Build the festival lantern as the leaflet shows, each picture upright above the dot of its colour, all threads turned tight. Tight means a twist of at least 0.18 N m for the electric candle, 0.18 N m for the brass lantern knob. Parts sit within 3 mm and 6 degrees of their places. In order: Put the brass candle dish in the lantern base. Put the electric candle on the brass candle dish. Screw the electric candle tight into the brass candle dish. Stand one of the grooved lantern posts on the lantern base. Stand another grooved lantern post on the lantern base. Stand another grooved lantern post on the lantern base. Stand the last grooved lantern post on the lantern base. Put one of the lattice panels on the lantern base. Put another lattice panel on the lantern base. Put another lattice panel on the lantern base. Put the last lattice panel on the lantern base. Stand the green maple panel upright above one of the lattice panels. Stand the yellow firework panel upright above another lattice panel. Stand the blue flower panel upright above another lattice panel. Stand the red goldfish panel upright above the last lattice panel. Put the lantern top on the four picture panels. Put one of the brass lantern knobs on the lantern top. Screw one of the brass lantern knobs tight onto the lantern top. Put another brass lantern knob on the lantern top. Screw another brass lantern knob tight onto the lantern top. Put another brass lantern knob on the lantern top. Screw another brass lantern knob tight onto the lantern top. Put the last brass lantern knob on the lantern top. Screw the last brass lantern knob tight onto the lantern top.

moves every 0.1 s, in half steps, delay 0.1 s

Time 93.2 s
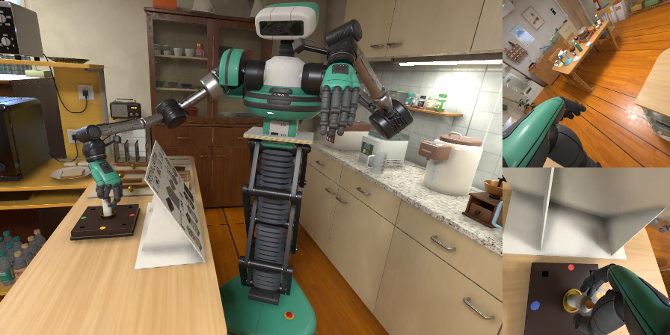C519 R382610464468595505590532472036t515521625i524572625m506572625r490540562l478540556e421546533 L541528403500600499524501597096t515512623i521394624m504394625r487393622l472396602e607530462

R499498506502402499500r500500502l501499503
R498500504501426497500r500500502
R499500503500454500500r500500502
R500500500500476500500t500504500i500497500m500497500r500500502l500500501
R499500503500490500500t500506500i500495500m500495500
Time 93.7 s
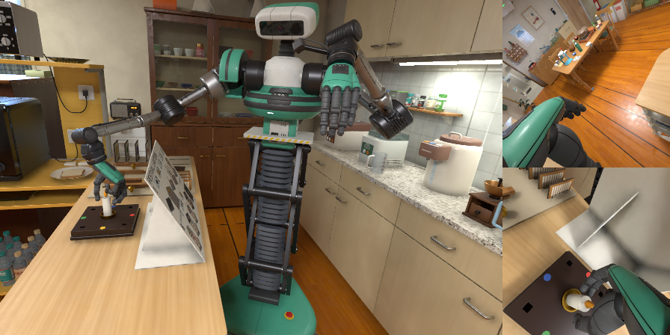C519 R382610464472595485588532535035t515522625i524572625m506572625r490540565l479539559e421542525 L541528403500600499524501597096t515512623i521394624m504394625r487393622l472396602e607530462

Ri500495500m500495500
Rt500505500i500495500m500495500
Rt500502500i500497500m500498500
Rt500504498m500499499r500500499l500500499
Rt500509498i499497499m500498499r500500497l501501498
Rt501511497i499496498m500496498l501501497
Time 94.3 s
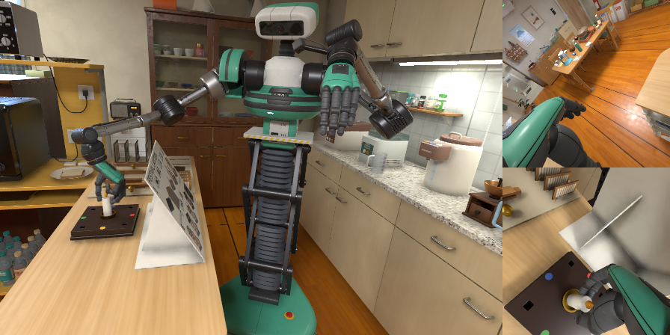C519 R382610465473595484587532537024t515527625i524566626m506566625r490540566l478539559e421542525 L541528404500600499524501597096t515512623i521394624m504394625r487393622l472396602e607530462

R502498499500502500500r500500497
R502498499500514500500t501511498i499495499m500495499r500500497l501500498
R502498499500530500500t501511497l500500498
R503498498501560502500r500500497l500500498
R502500496501588502500l500500498
